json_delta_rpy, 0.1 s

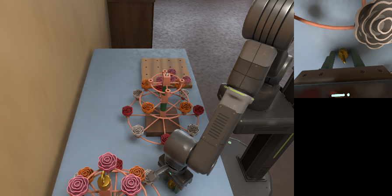R 457 333 16, 0 -1 -100, 58 -81 0, 46. Base. Camera 571 662 727, -4 -73 -68, -100 4 2

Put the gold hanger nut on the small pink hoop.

{}
